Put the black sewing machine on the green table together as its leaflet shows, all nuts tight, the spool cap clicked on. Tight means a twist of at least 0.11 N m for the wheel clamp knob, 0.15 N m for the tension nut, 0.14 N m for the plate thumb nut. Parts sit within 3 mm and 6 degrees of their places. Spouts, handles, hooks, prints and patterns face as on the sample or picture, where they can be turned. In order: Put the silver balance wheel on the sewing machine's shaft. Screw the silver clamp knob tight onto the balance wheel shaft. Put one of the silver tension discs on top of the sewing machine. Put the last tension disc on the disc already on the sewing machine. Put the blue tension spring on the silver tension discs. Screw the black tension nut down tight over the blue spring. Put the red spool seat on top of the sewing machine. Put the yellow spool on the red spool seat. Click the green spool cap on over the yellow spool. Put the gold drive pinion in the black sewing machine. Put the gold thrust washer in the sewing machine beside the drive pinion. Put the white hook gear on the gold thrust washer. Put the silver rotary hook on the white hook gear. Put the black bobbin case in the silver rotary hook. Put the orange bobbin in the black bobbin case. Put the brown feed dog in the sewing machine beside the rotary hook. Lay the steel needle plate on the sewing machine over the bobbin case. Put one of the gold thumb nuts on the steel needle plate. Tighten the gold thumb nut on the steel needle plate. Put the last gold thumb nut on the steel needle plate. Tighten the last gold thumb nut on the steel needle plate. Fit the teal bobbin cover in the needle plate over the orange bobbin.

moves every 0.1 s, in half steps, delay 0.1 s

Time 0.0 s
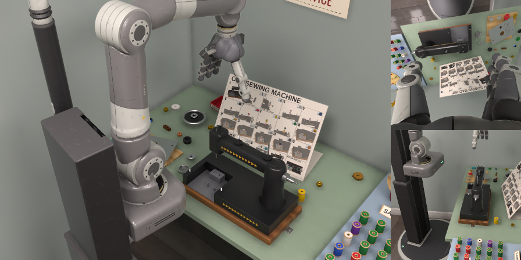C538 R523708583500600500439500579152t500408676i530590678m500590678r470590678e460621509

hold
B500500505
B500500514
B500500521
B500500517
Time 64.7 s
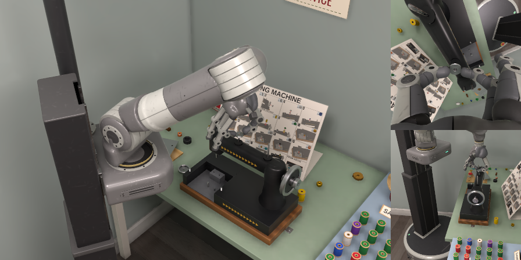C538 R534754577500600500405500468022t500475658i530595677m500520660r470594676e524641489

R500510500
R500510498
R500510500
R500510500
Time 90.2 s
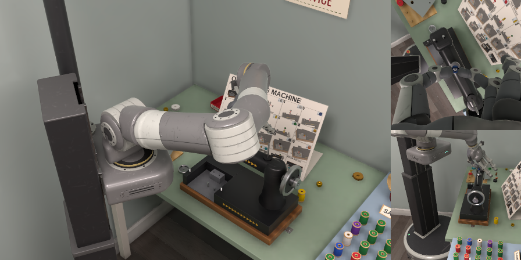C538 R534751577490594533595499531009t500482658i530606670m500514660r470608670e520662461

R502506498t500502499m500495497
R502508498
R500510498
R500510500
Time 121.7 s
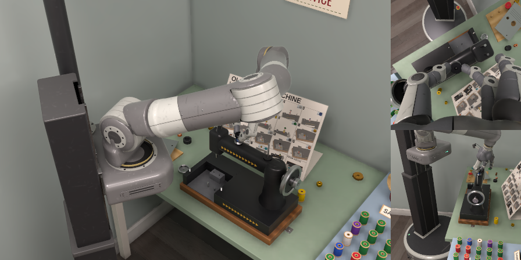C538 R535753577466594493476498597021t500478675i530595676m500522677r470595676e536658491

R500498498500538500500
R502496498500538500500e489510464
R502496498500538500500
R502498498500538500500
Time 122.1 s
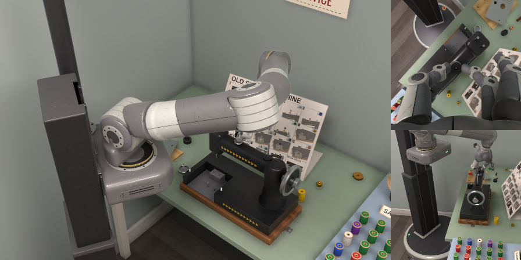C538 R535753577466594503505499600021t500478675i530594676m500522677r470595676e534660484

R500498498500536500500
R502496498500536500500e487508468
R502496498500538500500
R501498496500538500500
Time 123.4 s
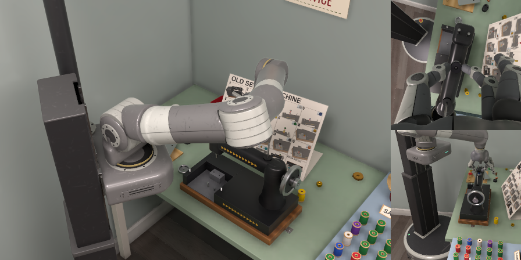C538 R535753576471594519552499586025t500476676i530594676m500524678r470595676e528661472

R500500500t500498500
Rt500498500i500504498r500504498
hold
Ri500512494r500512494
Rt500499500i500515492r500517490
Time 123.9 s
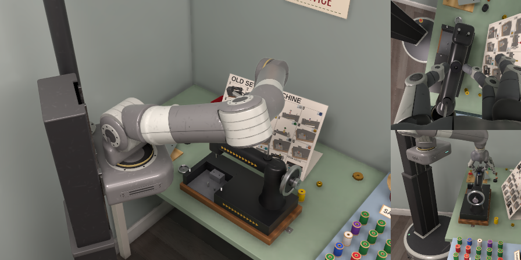C538 R535753576471594519552499586029t500473676i530597675m500526678r470598675e528661472

Rt500499500i500519488r500516490
Ri500516489r500514490
Ri500512491r500511491
R500500500500498500500
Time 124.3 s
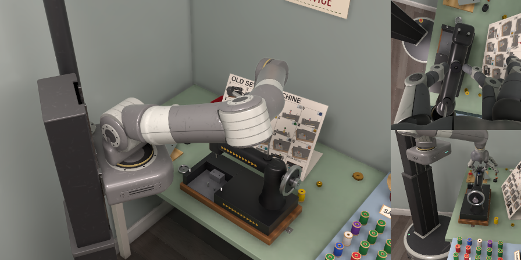C538 R535753576471594519552499586030t500472676i530617663m500526678r470616664e528661472

R500500500500486500500i500504497r500505496
R500500502500472500500
R502500502500464500500
R502500502500462500500e518502529
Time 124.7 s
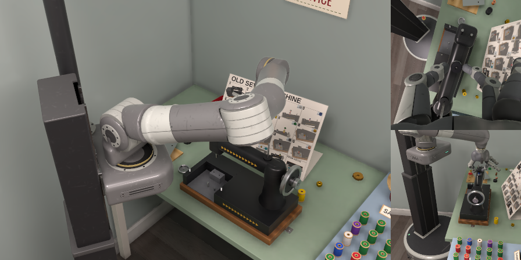C538 R535753576469594516542499591030t500472676i530624657m500526678r470625657e529661474

R500500502500464500500
R500500502500464500500
R502500502500464498500
R500500502498462500500
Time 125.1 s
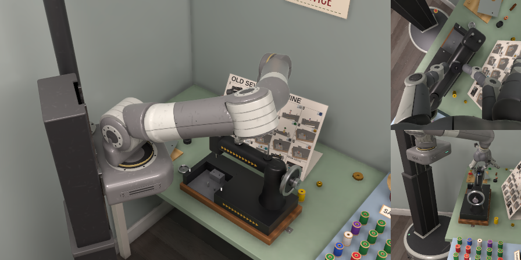C538 R535753576466594507514498599031t500472676i530624657m500526678r470625657e532660481

R498498502498462500500e513496532
R499498504500464500500
R500500502500464500500
R500500502500466500500
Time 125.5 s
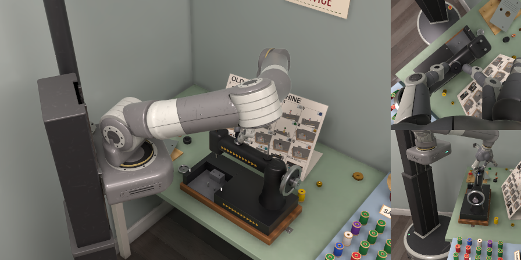C538 R535753577465594496485498599031t500472676i530624657m500526678r470625657e535659488

R500500502500478498500
hold
hold
hold
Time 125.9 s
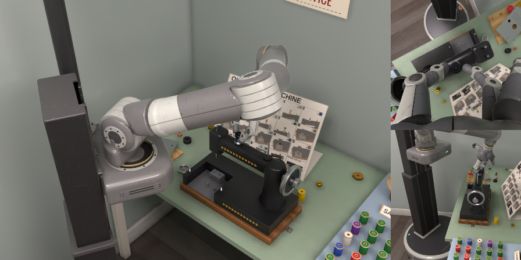C538 R534753577467594491468498595031t500472676i530624657m500526678r470625657e536657492

Rt500504500m500497500
Rt500505500m500495500
Rt500505500m500495500
Rt500505500m500500499
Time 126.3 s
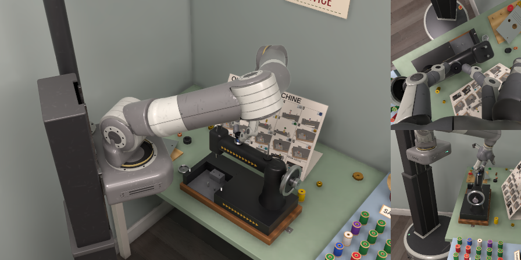C538 R535753577467594491468498595026t500475676i530624657m500524678r470625657e536657492

Rt500508497i500498502m500486495r500499501
Rt500518493i500494505m500471488r500495504
Rt500526487i500493506m500458479r500491507
Ri500492506m500460479
Rt500526487i500492506m500460479r500492506
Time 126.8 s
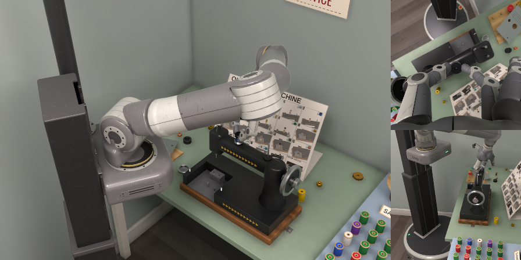C538 R534753577467594491469498595021t500478675i530619662m500522678r470618663e536657492

Rt500526488i500492506r500492505
Ri500492505r500492505
R500498500498502500500i500492505r500492505
R502498500498514500500i500492505r500492505
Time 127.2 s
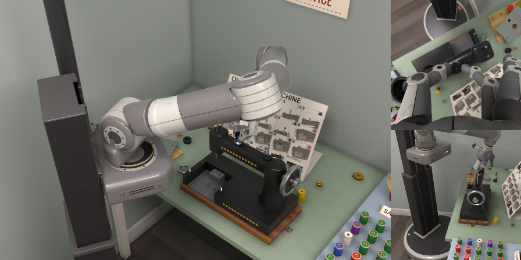C538 R534753577467594491469498595021t500478675i530608670m500522678r470609669e536658491

R502498498500528500500i500492505r500492505
R500498498500536500500i500494503r500491504e493512467
R500498498500538500500
R500498498500538500500r500495502
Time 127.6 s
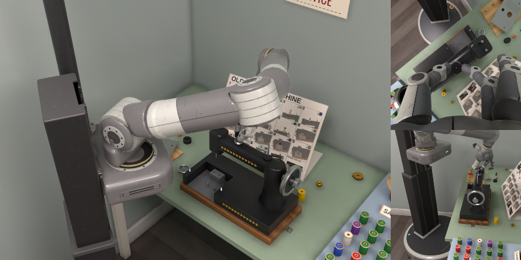C538 R535753577466594498490499599021t500478675i530599675m500522678r470598675e535659488

R500498498500538500500i500497501
R500498498500538502500e489510466
R500498498500540502500i500496501
R500498498500540500500
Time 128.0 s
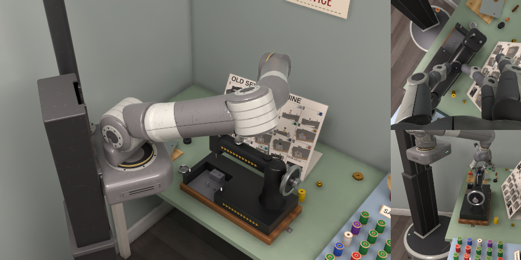C538 R535753576466594507518499598021t500478675i530596676m500522678r470595676e532660481

R500498498500538500500
R498498498500538500500e485506469
R496498497500536500500
R494498499500524500500
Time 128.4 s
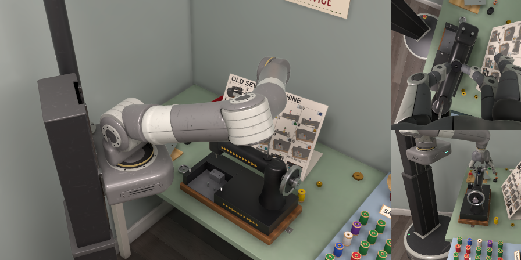C538 R535753576470594517546499589020t500478675i530594676m500522677r470595676e529661474

hold
hold
R500500500500500500500
hold
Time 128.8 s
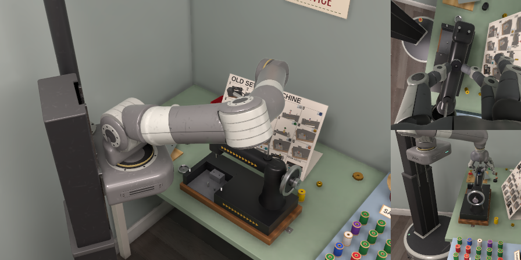C538 R535753576472594519552498585020t500478675i530594676m500522677r470595676e527661471

hold
hold
R500500500500500500500 B500500500
hold
hold
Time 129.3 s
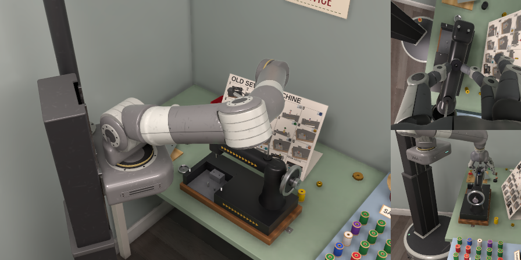C538 R536753576472594519553498585019t500478675i530594676m500521677r470595676e527661471

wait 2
Rt500513495m500479492
Rt500499500m500499500
Rt500498500m500501500
Rt500498500m500502500
Rt500498500m500502500
Rt500498500i500502499m500502500r500502499
Rt500498500
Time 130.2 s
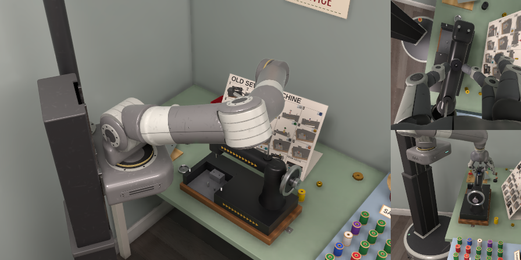C538 R536753576472594519553498585027t500474675i530595676m500525678r470595676e527661471

hold
Rt500498500i500515492r500513493
Ri500520489m500501500r500520488
hold
Ri500515490r500512492
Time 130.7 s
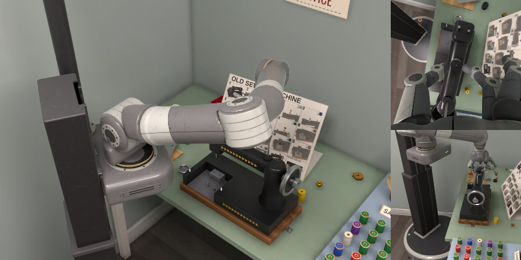C538 R536753576472594519553498585030t500473676i530611667m500525678r470611667e527661471

Rt500499500i500511492r500508494
R498488502500498500500t500493500i500507494m500507500r500507495
R493468503500498502500r500506495
R482462509500492500500i500502498
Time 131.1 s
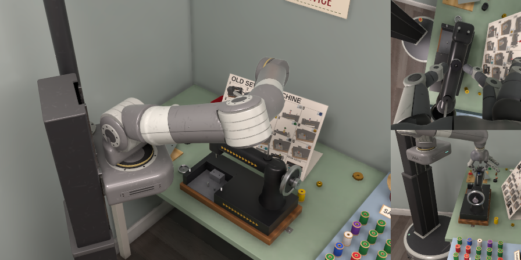C538 R535751576472594519552498586037t500469676i530623658m500529678r470622659e527661471

R467470519498480498500
R453482531497470495500
R439488541497466493500e521486548
R428494543499466494500e524492554
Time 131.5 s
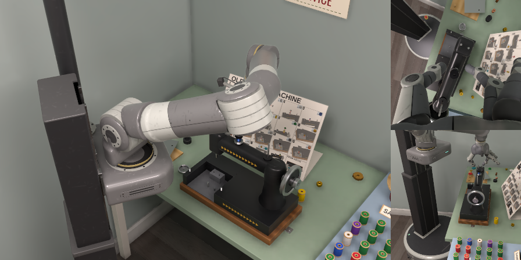C538 R527745581472595513536499593044t500466676i530624657m500532678r470624657e527656477

R422500543499464494500e523490560
R421514542499464494500e524492565
R421528538499464494500e527500571
R422540534501464494500
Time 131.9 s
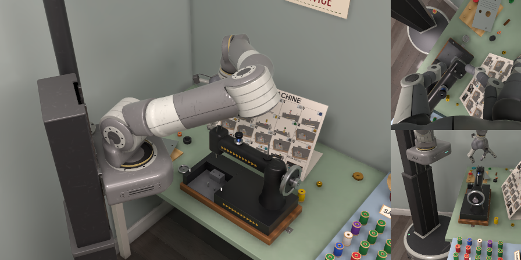C538 R510747590474597504509499600044t500465676i530624657m500533678r470624657e533653490

R424548533501466494500
R426552533501466494500
R428554535503464494500e519518596
R428556533503464494500e517524600
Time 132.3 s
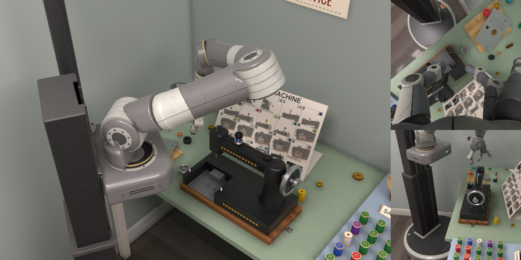C538 R493758598479598497482499598044t500465676i530624657m500533678r470624657e538655510

R430558534503466492500e510524607
R430558534503466492500
R428558533503464494500
R428558533505464495500
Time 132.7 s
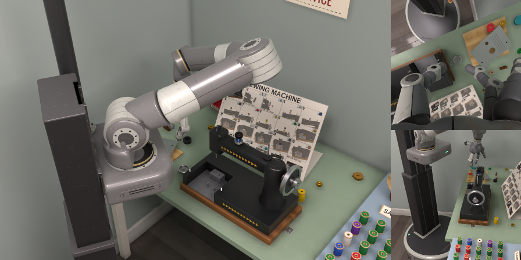C538 R477771605485599493455500589044t500465676i530624657m500533678r470624657e540660535

R428558533507464495500e479534608
R430558534507466495500e471536605
R430558534505466495500e461538607
R428558533505464495500
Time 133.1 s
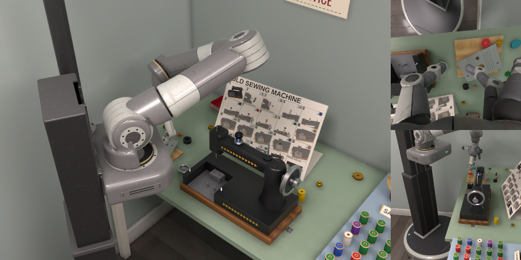C538 R461785613492599493432500574044t500465676i530624657m500533678r470624657e535667560

R428558531507464495500
R432556532507466497500
R435554530507468497500
R439550527507470497500e447540567
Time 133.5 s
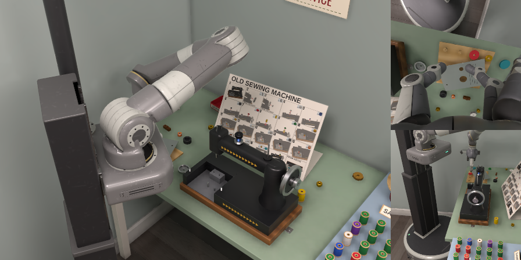C538 R446798620497600495415500553044t500465676i530625657m500533678r470624657e524675583

R446544524507472497500
R454538519506476499500
R463530516506482501500
R472522512504486501500
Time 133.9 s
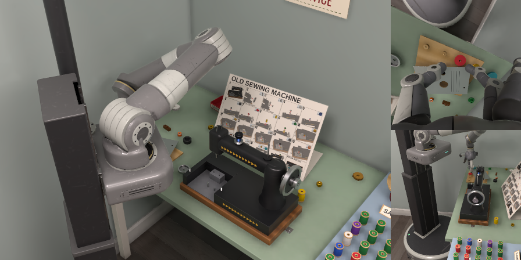C538 R434808625500600498406500534044t500465676i530625657m500533678r470624657e512683596

R480516509502490498500
R489510506502494500500
hold
hold
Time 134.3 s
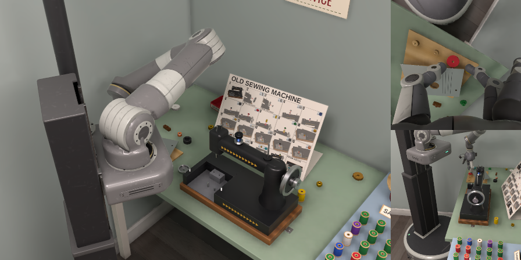C538 R430811627500600500404500528044t500465676i530625657m500533678r470624657e507685600

hold
R498500500
hold
hold
